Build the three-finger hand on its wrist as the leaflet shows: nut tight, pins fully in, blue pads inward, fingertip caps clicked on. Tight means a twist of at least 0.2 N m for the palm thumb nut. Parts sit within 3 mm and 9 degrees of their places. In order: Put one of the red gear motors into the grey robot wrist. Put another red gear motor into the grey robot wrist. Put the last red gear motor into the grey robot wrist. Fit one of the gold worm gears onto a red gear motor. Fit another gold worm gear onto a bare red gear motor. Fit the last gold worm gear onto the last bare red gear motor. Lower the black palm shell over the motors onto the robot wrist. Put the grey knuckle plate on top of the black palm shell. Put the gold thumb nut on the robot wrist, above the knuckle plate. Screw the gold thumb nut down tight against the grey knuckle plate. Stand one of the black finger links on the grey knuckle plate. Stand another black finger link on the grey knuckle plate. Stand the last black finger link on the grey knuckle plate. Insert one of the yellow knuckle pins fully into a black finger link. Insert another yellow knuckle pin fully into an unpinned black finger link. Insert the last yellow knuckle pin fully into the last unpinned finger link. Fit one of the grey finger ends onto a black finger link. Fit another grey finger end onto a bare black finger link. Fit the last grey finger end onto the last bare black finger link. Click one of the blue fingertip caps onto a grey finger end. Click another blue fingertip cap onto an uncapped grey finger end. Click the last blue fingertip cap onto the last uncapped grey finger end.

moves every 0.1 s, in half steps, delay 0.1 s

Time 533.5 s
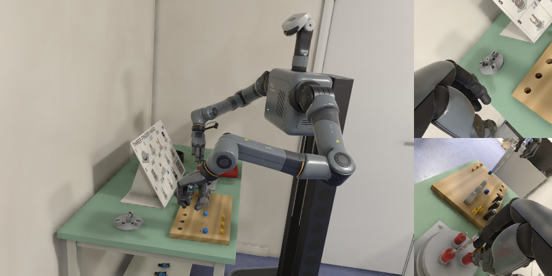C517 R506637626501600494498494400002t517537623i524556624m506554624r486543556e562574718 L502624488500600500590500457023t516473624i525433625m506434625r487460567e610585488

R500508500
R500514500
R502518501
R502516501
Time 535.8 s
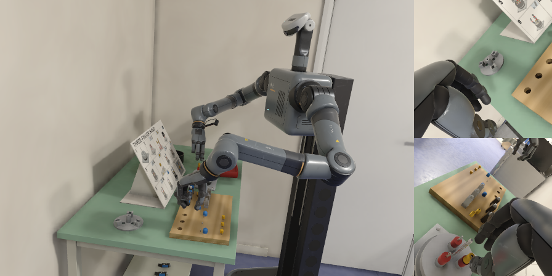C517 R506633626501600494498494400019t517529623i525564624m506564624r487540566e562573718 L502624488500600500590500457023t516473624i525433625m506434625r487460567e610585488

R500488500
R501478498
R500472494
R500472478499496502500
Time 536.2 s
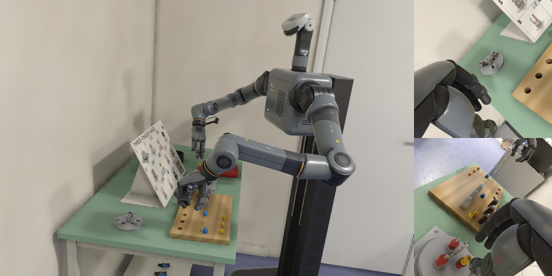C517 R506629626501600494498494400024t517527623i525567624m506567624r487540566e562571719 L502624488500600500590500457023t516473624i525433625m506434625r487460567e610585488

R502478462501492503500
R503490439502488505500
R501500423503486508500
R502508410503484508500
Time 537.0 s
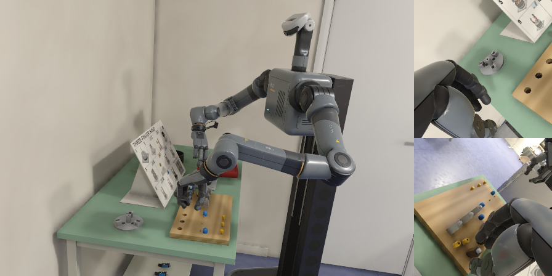C517 R507632594493600497520498402024t517527623i525567624m506567624r487540566e544585697 L502625488500600500590500457023t516473624i525433625m506434625r487460567e610585488

R502556436500482511500
R502560451501484509500
R503556465500488506500
R501542477498492506500
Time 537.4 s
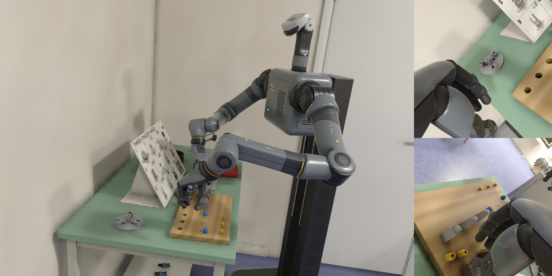C517 R507644582487599497531501405024t517527623i525567624m506567624r487540566e540591686 L502625488500600500590500457023t516473624i525433625m506434625r487460567e610585488

R501528487499494504500
R501514496
hold
hold
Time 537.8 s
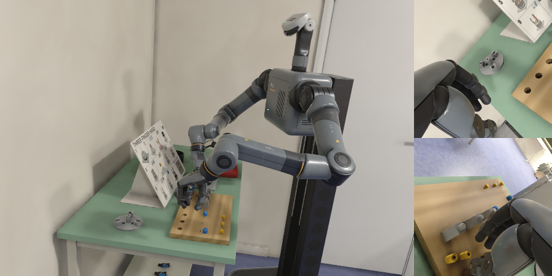C517 R508648581486599496534501406024t517527623i525567624m506567624r487540566e540592685 L502624488500600500590500457023t516473624i525433625m506434625r487460567e610585488

hold
R500508500
R500520500
R500534500499500497500
R500540500
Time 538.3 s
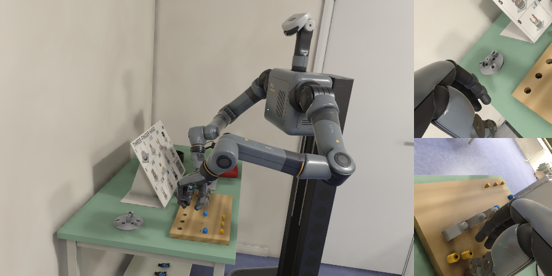C517 R508651581486599496534501406024t517527623i525567624m506567624r487540566e541593684 L502624488500600500590500457023t516473624i525433625m506434625r487460567e610585488

R500534500
R500522500
R500510500
hold
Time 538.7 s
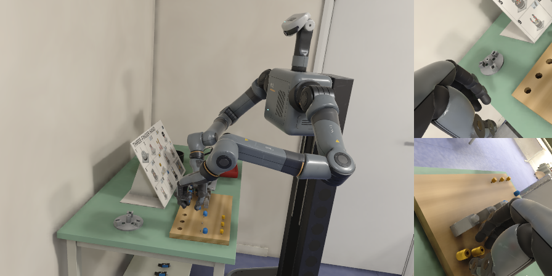C517 R507657581487599495534500406024t517527623i525567624m506567624r487540566e542594683 L502624488500600500590500457023t516473624i525433625m506434625r487460567e610585488

hold
Rt500502500i500498500m500497500
Rt500504500i500496500m500495500
Ri500496500m500495500
Rt500503500i500496500m500495500
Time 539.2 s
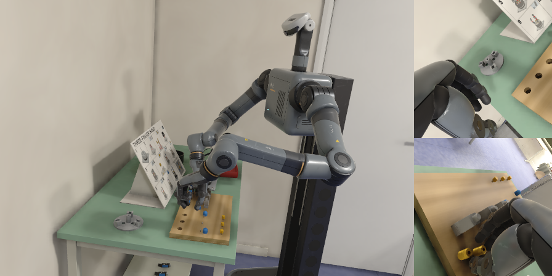C517 R507657581487599495534500406017t517530623i525564625m506563625r487540566e542594683 L502624488500600500590500457023t516473624i525433625m506434625r487460567e610585488

Rt500503500i500496500m500495500
Ri500496500m500495500
Rt500503500i500495500m500495500
Rt500503501i500495500m500495500
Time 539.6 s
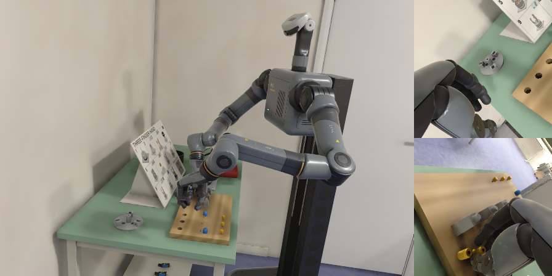C517 R507657581487599495534500406009t517533623i525559625m506557625r487540566e542594683 L502624488500600500590500457023t516473624i525433625m506434625r487460567e610585488

Ri500495500m500495500
Rt500504500i500495500m500495500
Rt500502499i500499499m500499499
Rt500507498i500498499m500498498r500500499
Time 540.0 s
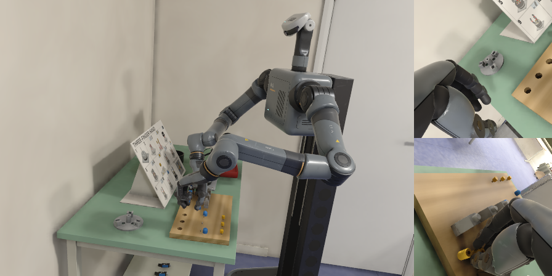C517 R507657581487599495534500406004t517534624i524555625m506553625r487540566e542594683 L502624488500600500590500457023t516473624i525433625m506434625r487460567e610585488

Rt501512496i500496498m500496497r500500497
Rt501514495i500494498m500494497
Rr500500497
R500500500t501512496i499493497r500500497
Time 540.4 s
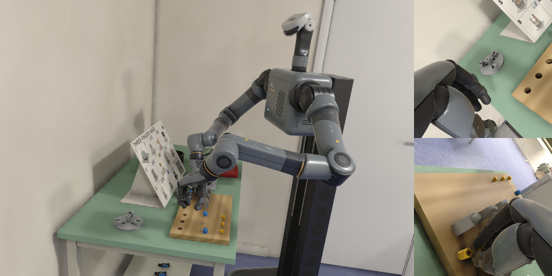C517 R507657581487599495534500406001t517537623i524556625m506554624r487540563e542594683 L502624488500600500590500457023t516473624i525433625m506434625r487460567e610585488

Rr500500497
Rr500500497
hold
Rm500494497r500501497
R500494500
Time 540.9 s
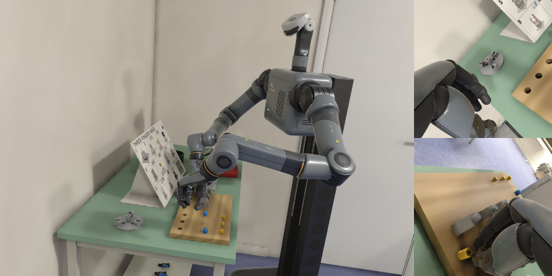C517 R507657581487599495534500406001t517537623i524556624m506553624r487540560e542594683 L502624488500600500590500457023t516473624i525433625m506434625r487460567e610585488

R500486500500498500500
R500470504500494500500r500501499
R501456509500490500500
R501438518498478499500
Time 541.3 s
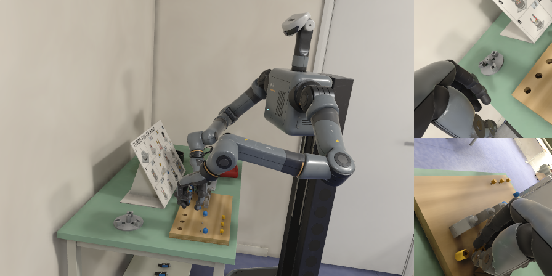C517 R507653581487599495536500407001t517537623i524556624m506553624r487541557e540592684 L502625488500600500590500457023t516473624i525433625m506434625r487460567e610585488

R503426531499466497500r500501499
R504420545500454496500
R507422557500444494500
R508432572500440494500
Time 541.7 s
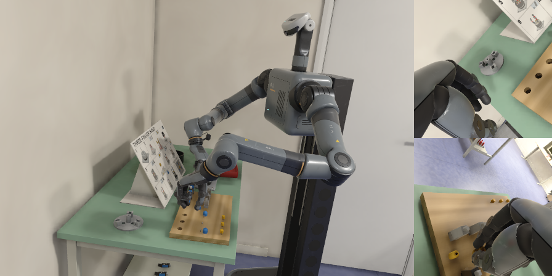C517 R509637589490599491560499420001t517537623i524556624m506553624r486542556e534582690 L502624488500600500590500457023t516473624i525433625m506434625r487460567e610585488

R510446584502438494500
R512458593502438494500
R512468600502438494500
R511474601502440494500
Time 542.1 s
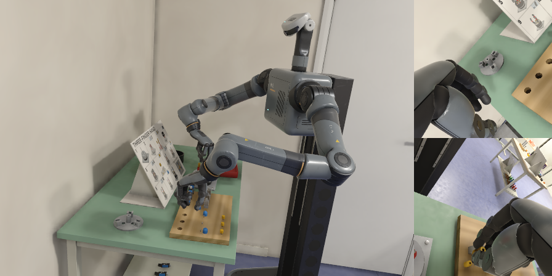C517 R511626607498599489589497455001t517537623i524556624m506553624r486543556e533573696 L502625488500600500590500457023t516473624i525433625m506434625r487460567e610585488

R513480598504442495500
R511492580503452497500
R508508561503464497500
R506528539503476497500
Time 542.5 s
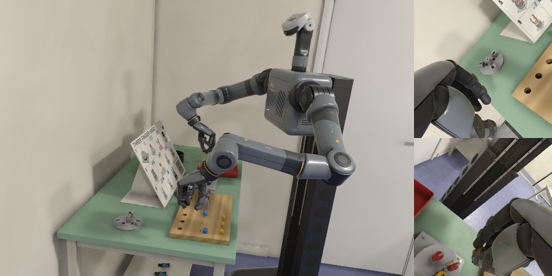C517 R514623625503599490600496491001t517537623i524556624m506553624r486543556e535569701 L502624488500600500590500457023t516473624i525433625m506434625r487460567e610585488

R503540520503488499500
R501544509
R499540502502498501500
R500530500
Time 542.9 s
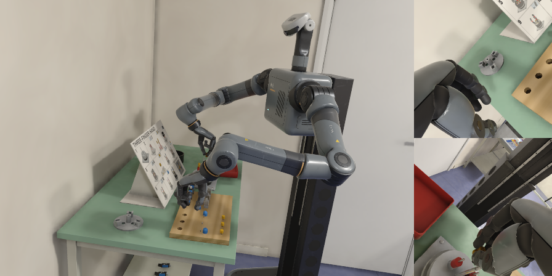C517 R514631629505600492600495499001t517537623i524556624m506553624r486543556e535572700 L502624488500600500590500457023t516473624i525433625m506434625r487460567e610585488

R500518500
hold
hold
R500500500
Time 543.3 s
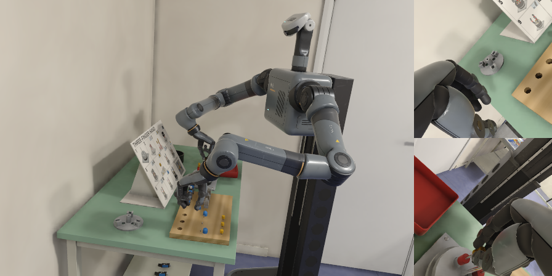C517 R514634629505600493600495500001t517537623i524556624m506553624r486543556e536573700 L502624488500600500590500457023t516473624i525433625m506434625r487460567e610585488

hold
hold
R500504500
R500508500498500499500
R500508500
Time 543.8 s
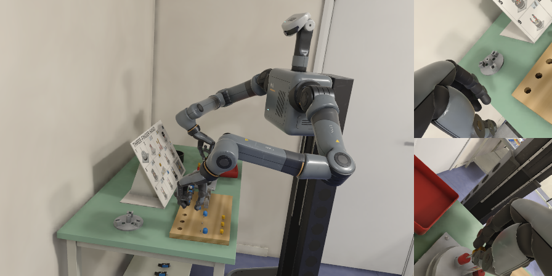C517 R514635629505600492600495500001t517537623i524556624m506553624r486543556e536573700 L502624488500600500590500457023t516473624i525433625m506434625r487460567e610585488

R500508500
R503506499
R503506499
R503504499
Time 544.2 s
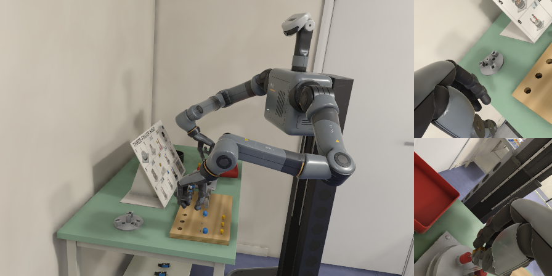C517 R514637629505600492600495500001t517537623i524556624m506553624r486543556e536574700 L502624488500600500590500457023t516473624i525433625m506434625r487460567e610585488

R500504500
Ri499492497
Rt500511496
R500500500
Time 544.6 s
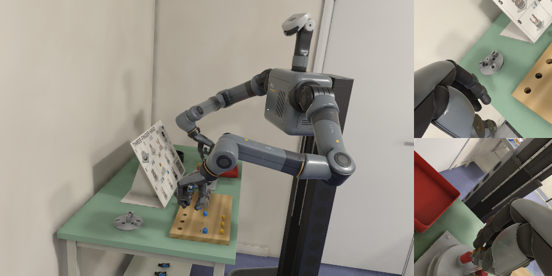C517 R514638629505600492600495500001t517537623i524556624m506553624r486543556e536574699 L502624488500600500590500457023t516473624i525433625m506434625r487460567e610585488

hold
hold
hold
R500508500
R500514500
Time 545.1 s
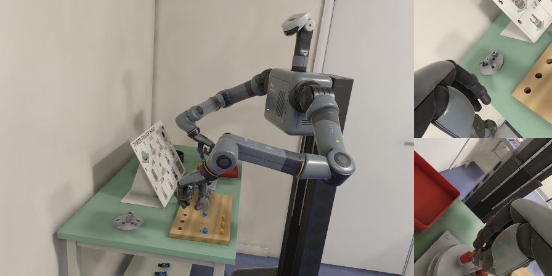C517 R514638629505600492600495500001t517536623i524555624m506553624r486543556e536574699 L502624488500600500590500457023t516473624i525433625m506434625r487460567e610585488

R500518500
R500516500
R500510500
hold
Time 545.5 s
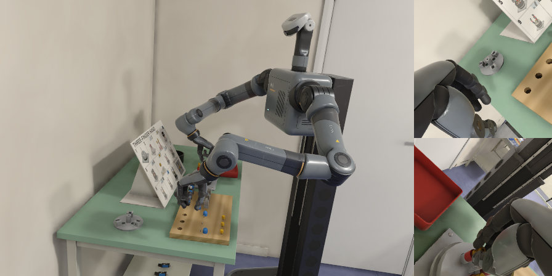C517 R514641629505600492600495500001t517536623i524555624m506553624r486543556e536575698 L502624488500600500590500457023t516473624i525433625m506434625r487460567e610585488

hold
Rt501506499i500497499m500497499
Rt500501500i500499500m500499500
R500500500t500499500i500501500m500501500
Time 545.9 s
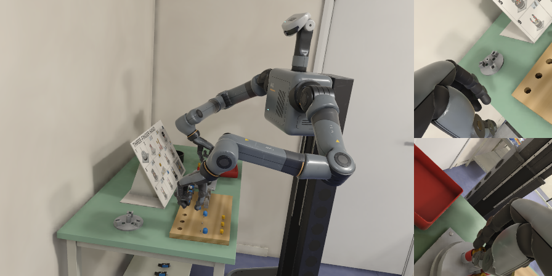C517 R514641629505600492600495500003t517536623i524556624m506554625r486543556e536575699 L502624488500600500590500457023t516473624i525433625m506434625r487460567e610585488

R500498500t500499500i500502500m500502500
R500494500t500498500i500502500m500503500
R500486500t500498500i500503500m500503500
R500474500t500494500i501507500m500509500r500499504
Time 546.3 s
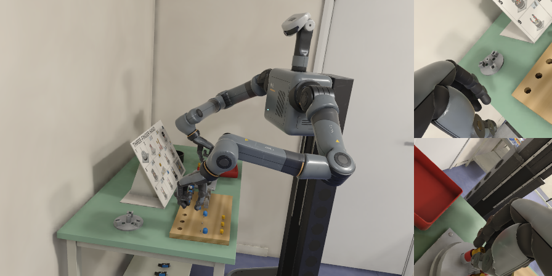C517 R514640629505600492600495500008t517533623i525558624m506557625r486543556e536575699 L502625488500600500590500457023t516473624i525433625m506434625r487460567e610585488

R500468500t500495500r500498506
R500472500t500497500r500498507
R500480500r500499506
R500490500r500500504
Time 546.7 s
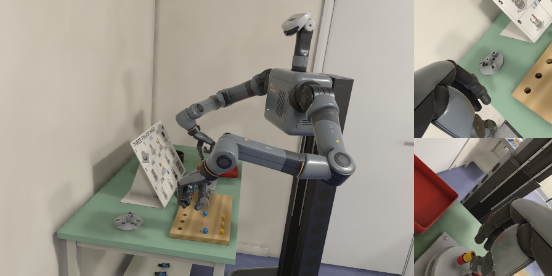C517 R514634629505600492600495500019t516529623i525564624m506565625r487540564e536573700 L502624488500600500590500457023t516473624i525433625m506434625r487460567e610585488

hold
Rr500500501
Rr500500501
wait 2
R500494500t500498500i500503500m500502500
R500486500
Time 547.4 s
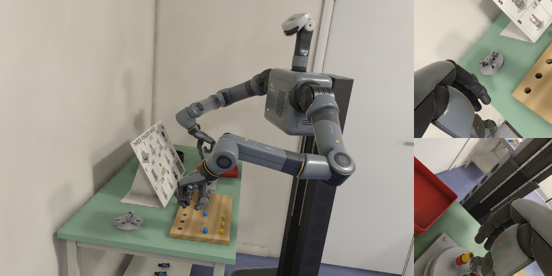C517 R514634629505600492600495500019t516529623i525565624m506565625r487540567e536573700 L502624488500600500590500457023t516473624i525433625m506434625r487460567e610585488

R499476502i500502500m500502500
R500470500
R499468491500494500500
R497472481500486500500e474480483
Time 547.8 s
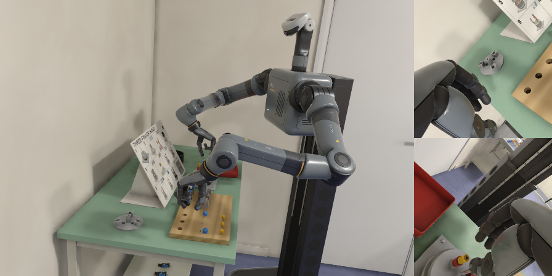C517 R514628629505600492600495500023t516527623i525567624m506567625r487540567e535571700 L502624488500600500590500457023t516473624i525433625m506434625r487460567e610585488

R494486465502474501500e455472462
R495506448502462501500e443474438
R493526431503448503500e433476409
R493540420502438505500e433474387
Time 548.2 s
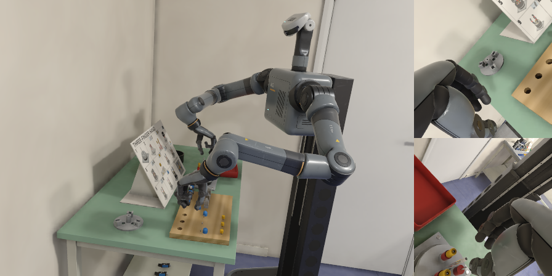C517 R513627620506600494597495523024t516527623i525567624m506567625r487540567e523565687 L502624488500600500590500457023t516473624i525433625m506434625r487460567e610585488

R494548413502434505500e442474371
R494550413501434507500e457476366
R493548415501434507500e477488370
R494546418500436506500e496506380
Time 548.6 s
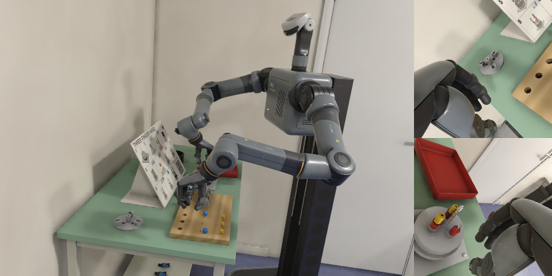C517 R511638602504600499575498566024t516527623i525567624m506567625r487540567e514561659 L502625488500600500590500457023t516473624i525433625m506434625r487460567e610585488

R495542427498444506500e508514400
R496534440498454506500
R497524458498468506500
R500514474499480504500
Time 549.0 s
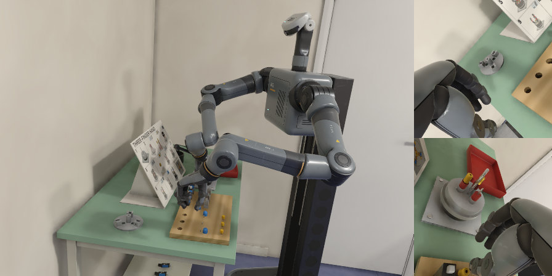C517 R510646587501600500544499590024t516527623i525567624m506567625r487540567e516564641 L502625488500600500590500457023t516473624i525433625m506434625r487460567e610585488

R501508487499490502500
hold
hold
hold
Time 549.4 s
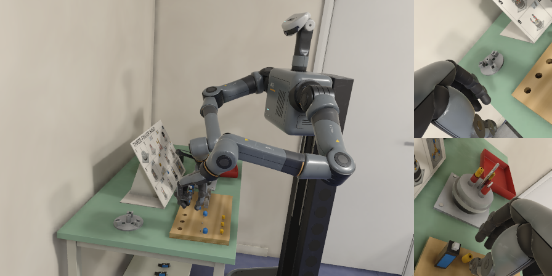C517 R510647585500600500538500592024t516527623i525567624m506567625r487540567e517564639 L502624488500600500590500457023t516473624i525433625m506434625r487460567e610585488

R500508500
R500520500
R499534497
R499540497
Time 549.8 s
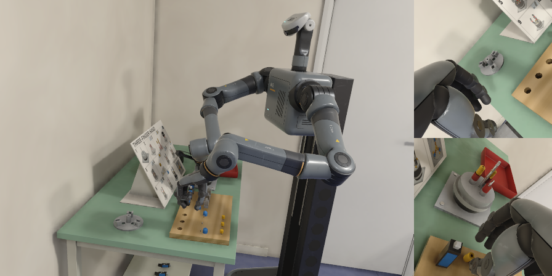C517 R510650585500600500538500592024t516527623i525567624m506567625r487540567e518566638 L502624488500600500590500457023t516473624i525433625m506434625r487460567e610585488

R501534498
R500522500
hold
hold
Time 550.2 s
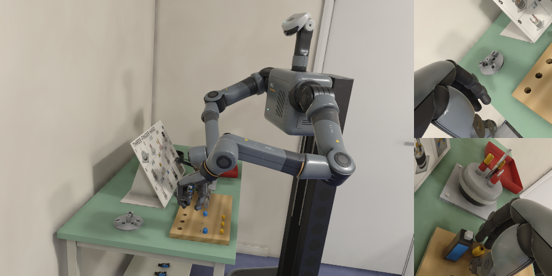C517 R510657584500600500538500592024t516527623i525567624m506567625r487540567e520569636 L502625488500600500590500457023t516473624i525433625m506434625r487460567e610585488

R499500502
hold
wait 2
Rt500505500i500496500m500495500
hold
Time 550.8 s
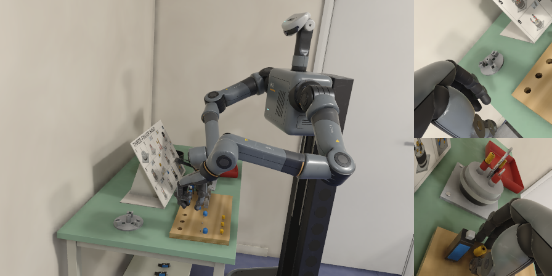C517 R510657585500600500538500592022t516528624i525566625m506566625r487540567e520569636 L502625488500600500590500457023t516473624i525433625m506434625r487460567e610585488

Rt500505500i500495500m500495500
Rt500504500i500495500m500495500
Rt500504500i500495500m500495500
Rt500504500i500495500m500495500
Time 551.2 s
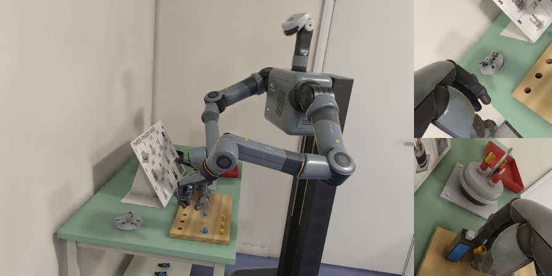C517 R510657585500600500538500592009t516534624i525560625m506559625r487540567e520569636 L502625488500600500590500457023t516473624i525433625m506434625r487460567e610585488

Rt500504500i500495500m500494500
Rt500504500i500495500m500495500
Rt500501500i500499500m500499500
Rt501506498i500498499m500498498r500500499
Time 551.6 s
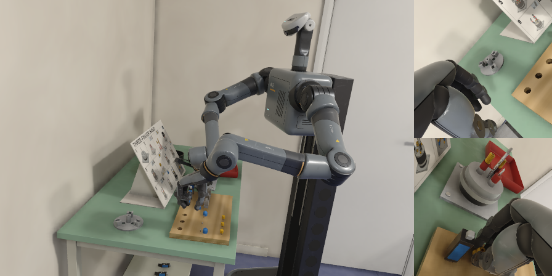C517 R510657585500600500538500592004t516535624i524557625m506555625r487540567e520569636 L502624488500600500590500457023t516473624i525433625m506434625r487460567e610585488

Rt502511496i500496498m500496497r500500497
Rt502514495i499494497m500494497
Rt501512496i499493497r500500497
Ri499492497m500494497r500500497
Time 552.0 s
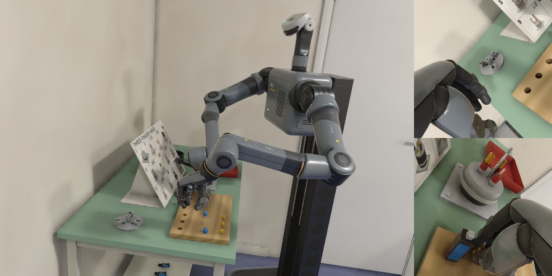C517 R510657585500600500538500592001t517538623i524557624m506555624r487540564e520569636 L502625488500600500590500457023t516473624i525433625m506434625r487460567e610585488

Rr500500497
Rr500500497
hold
R500496500r500501497
